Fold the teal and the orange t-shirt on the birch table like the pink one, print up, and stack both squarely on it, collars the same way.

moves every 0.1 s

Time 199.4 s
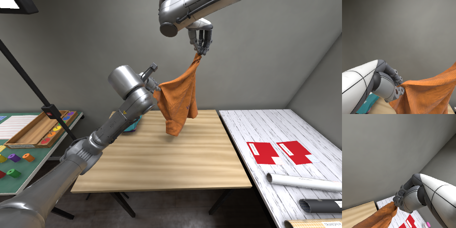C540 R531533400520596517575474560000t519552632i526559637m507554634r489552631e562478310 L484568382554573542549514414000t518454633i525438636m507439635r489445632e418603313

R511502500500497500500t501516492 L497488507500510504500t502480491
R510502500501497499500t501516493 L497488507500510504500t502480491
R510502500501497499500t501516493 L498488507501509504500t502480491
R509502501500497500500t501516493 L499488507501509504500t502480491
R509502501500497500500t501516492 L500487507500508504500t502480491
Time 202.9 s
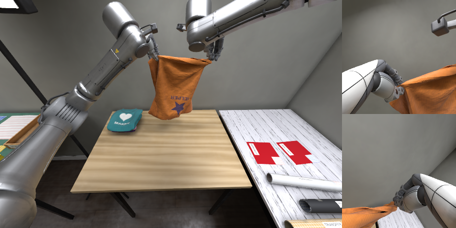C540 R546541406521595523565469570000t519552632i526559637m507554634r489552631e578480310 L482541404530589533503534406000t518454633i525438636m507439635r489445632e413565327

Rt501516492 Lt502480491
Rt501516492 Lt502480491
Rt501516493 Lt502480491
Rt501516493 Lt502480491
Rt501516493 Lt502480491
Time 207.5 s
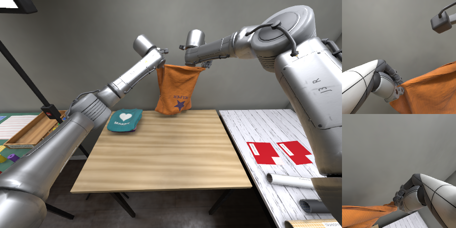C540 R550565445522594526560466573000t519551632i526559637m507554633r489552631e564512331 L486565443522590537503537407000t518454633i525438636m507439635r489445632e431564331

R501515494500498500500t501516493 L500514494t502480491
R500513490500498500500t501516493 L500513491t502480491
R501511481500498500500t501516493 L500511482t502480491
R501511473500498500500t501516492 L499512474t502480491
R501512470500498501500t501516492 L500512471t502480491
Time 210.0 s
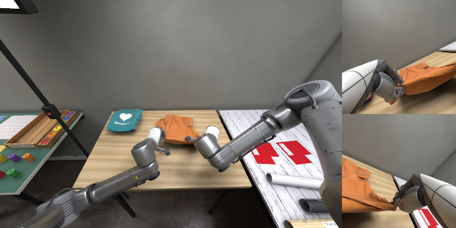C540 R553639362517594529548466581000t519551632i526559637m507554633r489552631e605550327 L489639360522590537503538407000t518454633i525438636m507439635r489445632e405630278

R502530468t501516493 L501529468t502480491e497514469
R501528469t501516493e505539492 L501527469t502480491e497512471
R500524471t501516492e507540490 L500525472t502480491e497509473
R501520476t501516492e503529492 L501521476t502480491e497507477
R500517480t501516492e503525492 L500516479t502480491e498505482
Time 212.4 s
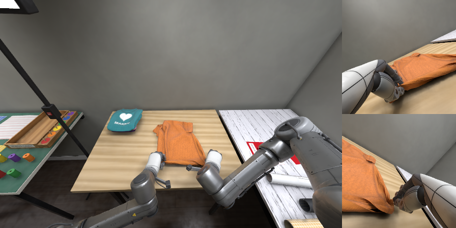C540 R554658341517594529548466581000t519552632i526558636m506554634r489552631e609578320 L489658339522591536504536407000t518454633i525438636m507439636r489445632e404638254

Rt498487503i499505500m500509502r500511500 L500498499496500502500t498509502i500498500m500497500r500491500
R500498499498498501500t498491503i499502500m500506502r500506500 L500498499496499502500t498509502r500494500
R500498499497498501500t498491501i499504500m500506501r500506500 L500498499496499502500t499509501i500495500m500495500r500495500
R501497498497498502500t499497500i500502500m500502500r500502500 L499498498496499502500t500503500i500497500m500498500r500498500
R501497498497498502500t499495500i500505500m500505500r500505500e508496495 L499499498496499502500t499504500i500495500m500496500r500496500
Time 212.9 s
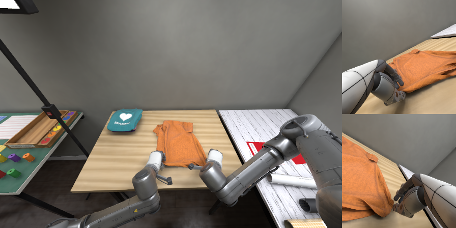C540 R554657341513596524545473585009t517538634i525563636m506563635r489564631e611575319 L489658338518594529503529404015t516466635i525434635m506434635r489434631e405638258

R501497498498498501500t500498500i500501500m500501500r500501500 L499498498497499502500t500501500i500499500m500499500r500499500
R501498498498498502500t499496500i500504500m500504500r500504500 L499498498497500502500t499504500i500496500m500496500r500496500
R500498499497498502500t500498500i500502500m500502500r500501500 L499498498496500503500t500501500i500498500m500498500r500498500
R501497499497498501500t499495500i500505500m500505500r500505500 L499498498496499502500t499504500i500495500m500495500r500495500
R502496498498498501500t499493500i500507500m500507500r500507500 L499498497496499502500t499505500i500495500m500495500r500495500
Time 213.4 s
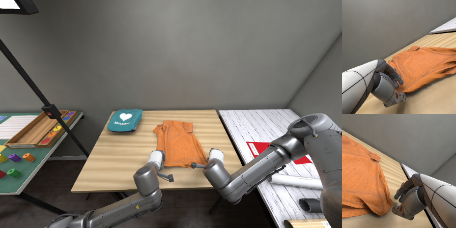C540 R555657340510598519543478588018t516534635i525568636m507568635r489568631e615572317 L488657337514596522504522403023t515469635i525429635m506430635r489429631e407638260

R502497497498497501500t499493500i500507500m500507500r500507500 L499498495496500502500
R503497496498496501500 L498498493496500502500
R504496496498495501500 L498497492496499503500r500499500
R504495496498495501500 L497497492496499503500e502498506
R505494496498496501500e513492491 L497497492496500502500e500498506
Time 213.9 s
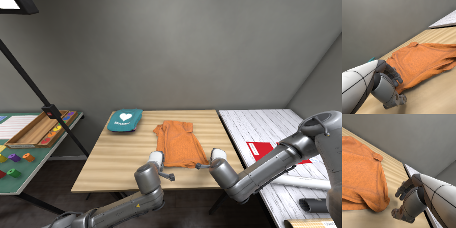C540 R557655339507598516537482591032t515527634i525575636m507575635r489575631e620567315 L488657334510598516504515401032t515473635i525425635m506426635r489425631e409638262

R505494496498496501500e515495488 L496496493496500502500
R506494497498495501500e515494487 L496496494496500502500
R507492499498495501500e515489488 L495494497497501502500
R508490501498494501500 L494492499498503503500
R508488503498493500500 L492489501499504503500
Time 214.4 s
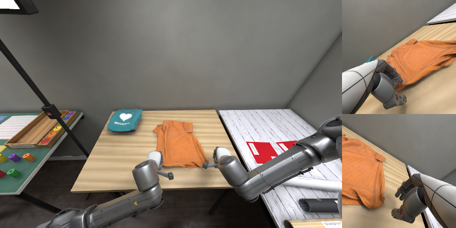C540 R560651338503599513528487595032t515527634i525575636m507575635r489575631e628562308 L485654332506599509501509400032t515473635i525425635m506426635r488425631e408637265

R508486503498493500500 L491487502500504502500
R508484505498493501500 L490484503500504502500
R509483506498493501500 L489483504499504502500
R509484507498494501500 L488484504499504502500
R507485507498494500500 L488485505500504502500
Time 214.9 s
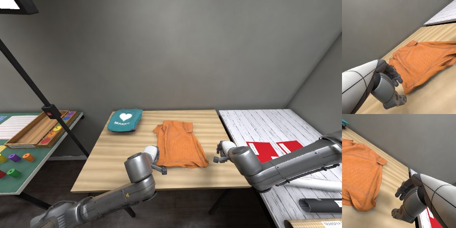C540 R565644341501600509515491598032t515527635i525575636m507575635r489575631e636550301 L479646334502600507493507401032t515473635i525425635m506426635r488425631e403633270

R506487508498493500500 L488487505500505502500
R505489508499493500500 L488489506500506501500
R505490509500493500500e504484493 L488490507500507500500
R504491510500492500500 L487490508500507500500
R504491511500492500500 L487490508500507500500e480483507
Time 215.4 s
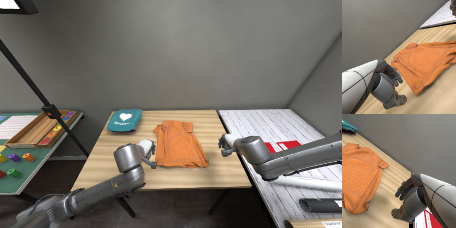C540 R568639346500600507503493600032t515527635i525575636m507575635r489575631e639541296 L473641337501600507483507402032t515473635i525425635m506426635r488425631e395627273

R504491512500493500500 L488490509500508500500
R504491513501493501500 L488490511500508500500
R504491514501493501500 L487491512500507499500
R504492515500493500500 L487491512500507499500
R503492516500492500500 L486491513501507500500
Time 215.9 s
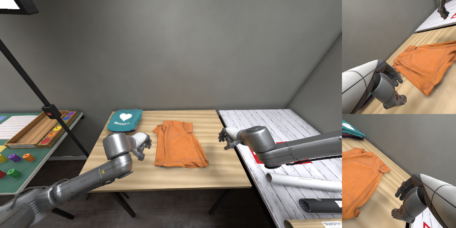C540 R571634355499600507487493599032t515527634i525575636m507575635r489575631e640536292 L466635344502600506467506406032t515473635i525425635m506426635r488425631e385618276

R502492516500492500500i500499500m500499500 L486492514501507500500t500499500r500501500
R503492517500493500500 L486492515500507500500
R503493519501493500500 L487492516500507500500
R503494520501493500500t500501500 L486492517500507499500
R502494520500493500500e493493509 L486494518500507499500
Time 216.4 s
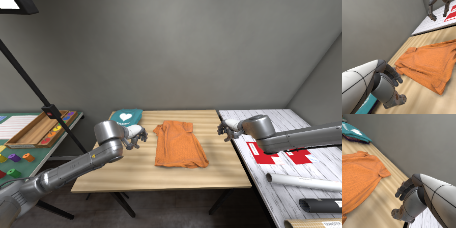C540 R572631365498600507473493596031t515527635i525574636m507574635r489575631e639533293 L459632353503600506455506411031t515473635i525425635m506426635r489426631e377608278

R501494521500493500500e492493511 L486494519501507500500
R500495522501492500500e491495512 L485494519501507500500
R501496523501492500500 L485495520500507500500
R501497524500493500500r500499500 L485495521500507500500i500501500m500501500
R500497524500493500500 L485496521500507500500
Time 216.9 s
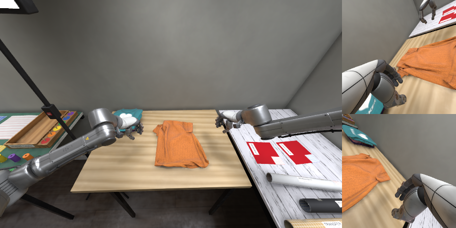C540 R573629377497600506460493591030t515528634i525574636m507574635r489575631e635529299 L452629363503600505444506418031t515473635i525425635m506426635r489426631e372599282

R499498518500495500500 L488497516500505500500
R500498508501498500500 L494497507
R500498501
L501498498501500500500
R500499498500500500500
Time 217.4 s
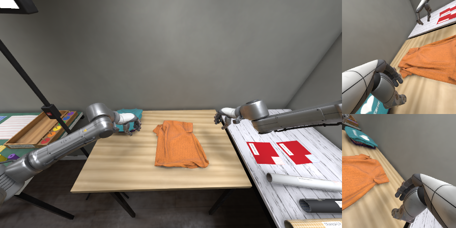C540 R573628383497600506455493589030t515528634i525574636m507574635r489574631e632529302 L448628369504600505439507421030t515473635i525426635m506427635r489426631e371595283

L500500499
hold
hold
R490501506500502500500 L504501506500499500500
R481503513500504500500 L509504513500497500500
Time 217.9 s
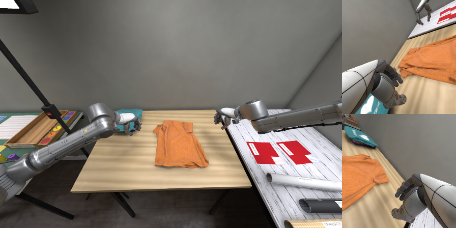C540 R571629384497600506456493589030t515528634i525574636m507574635r489574631e631530304 L449629370504600506439507421030t515473635i525426635m506427635r489426631e372596285

R477504516500505500500 L510505517500496500500
R478504516500505500500 L510505516500495500500
R477504515500505499500 L511505515500495500500
R477504515500505499500 L512504516500495500500
R476505516500506500500 L512505517500495500500
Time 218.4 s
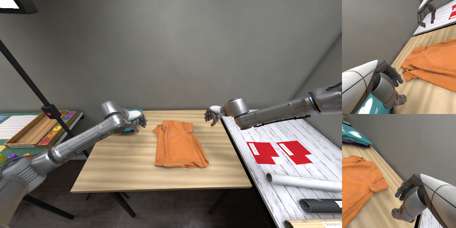C540 R559632393498600505464494593030t515528634i525574636m507574635r489574631e621533315 L455632379503600505447506416030t515473635i525426635m506427635r489426631e381600292

R475506517500506500500i500499500m500499500e473508523 L512506517500495500500
R474507518500507500500e470506523 L512507518500494501500
R474506518500507500500 L512507519500494501500
R474507517500507499500 L512507519500493500500
R473508517500508499500t500501500r500499500 L512508518500493500500
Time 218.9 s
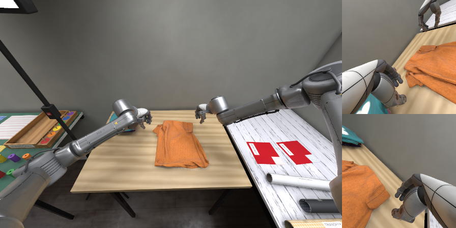C540 R545636403498600504477496597029t515528635i525573636m506573635r489574631e605536326 L462636390502600504457504410030t515473635i525426635m506427635r489426631e392603299

R473509517500508500500 L512509518501493500500
R475510517500509500500 L512510518501492500500
R476510515500509499500 L511511516500492501500
R477510514501509499500e463512514 L510510515500492501500
R479510513501508500500e467513511 L509510514500493500500
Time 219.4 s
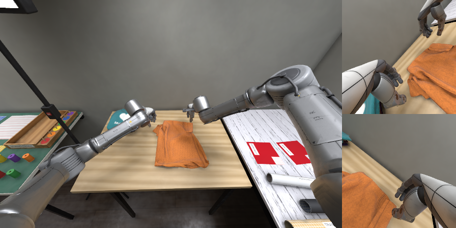C540 R531642412499600503493497600029t515528635i525573636m506573635r489573631e587542334 L468642400501600503470503405030t515473635i525426635m506427635r489426631e404606305

R480511512500506500500 L507512513500494500500
R481512510500505499500 L507513513500495501500
R482512510500505500500 L506513512500495501500
R484513509500505500500 L506512510500495500500
R487513507500505500500 L505512509500495500500
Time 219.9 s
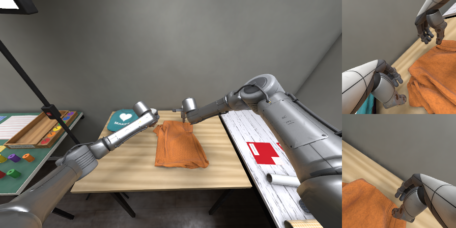C540 R522649418499600502503498600029t515528635i525573636m506573635r489573631e572551337 L471649407500600502479502402030t515473635i525426635m506427635r489426631e415607309

R490511505500505500500 L504512506500495500500
R493510503500504500500 L502511503501496500500
R497510501 L501509501501497500500
R499509499501501499500 L501508500
R500507499 L501508499
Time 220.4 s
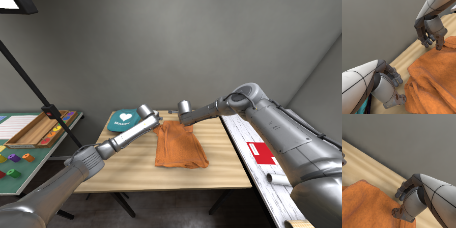C540 R518656421500600501510499600029t515528635i525573636m506573635r489573631e566558337 L472656410500600502486502401030t515473635i525426635m506427635r489426631e420609309

R500507499 L500507499
R500507499e493509499 L500506499
R500506499e493507499 L500505499
R500504499 L500504499
R500504499 L500504499
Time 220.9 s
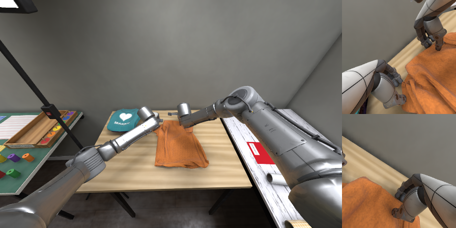C540 R517660421500600502510498599029t515528635i525573636m506573635r489573631e564560337 L472660410500600502486502401030t515473635i525426635m506427635r489426631e421610308

R500504498 L500504499
R500504498 L500503499
R500504498 L501503499
R501504498 L501503499
Lt500499499
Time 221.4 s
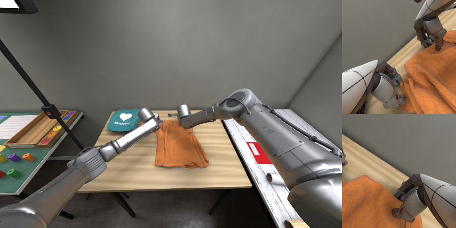C540 R517662421500600502510498599028t515529634i525573636m506573635r489573631e563562337 L472662410500600502486502401030t515472635i525426635m506427635r489426631e422611309

hold
Rt500499500
hold
Rt500501500i500498500m500498500r500498500 Li500502500m500502500r500502500
R500503498t500505499i500497499r500495500 L501501498t500501500i500501500m500501500r500504500
R500503496t501513497i499492498m500496499r500494500 L501501497500500500500t500492499i500505499m500503499r500506500
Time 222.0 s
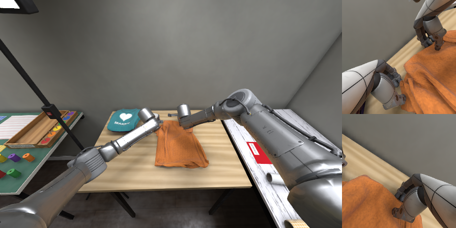C540 R517662421500600502510498599024t515531634i525570635m506571635r489570631e563562337 L473662410500600502486502401028t515471633i525428635m506428635r489429631e422611309

R500503495t502521494i499489497m500495498 L502501497t501484496i499509497m500505498r500505500
R501502495t501519494i499490497m500495498 L502500497t502479494i499512497m500506498
R500501495t500513496i499493498m500495499r500498500 L502500497t501484495i499509498m500505499r500503500
R500499495t499507498i499494499r500497500 L502499497t500491497i500506499m500504499r500503500
R500499495t499507498m500497500r500497500 L501498496t499493498i500505498m500504499r500503500
